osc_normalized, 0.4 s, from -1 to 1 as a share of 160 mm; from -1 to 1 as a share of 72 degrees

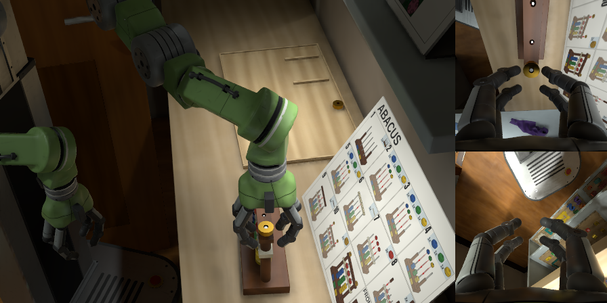R 169 -186 42, 0 0 -100, 46 89 0, 30, tips 18 -23 146, 18 23 147, -18 23 147, -18 -23 147. L 559 -179 178, 0 0 -100, 95 32 0, 33, tips 19 24 146, 18 -25 147, -18 -24 146, -18 24 146. Base. Camera 721 -855 982, -24 71 -66, 96 29 -4

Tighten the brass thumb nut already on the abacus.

[0.000, 0.000, 0.000, 0.000, 0.000, 0.000, 0.52, 0.000, 0.000, 0.000, 0.000, 0.000, 0.000, 0.000, 0.000, 0.000, 0.000, 0.000, 0.000, 0.057, 0.072, 0.000, -0.004, 0.001, 0.699, 0.47, 0.000, 0.000, 0.000, 0.000, 0.000, 0.000, 0.000, 0.000, 0.000, 0.000, 0.000, 0.000, 0.000, 0.000, 0.000]
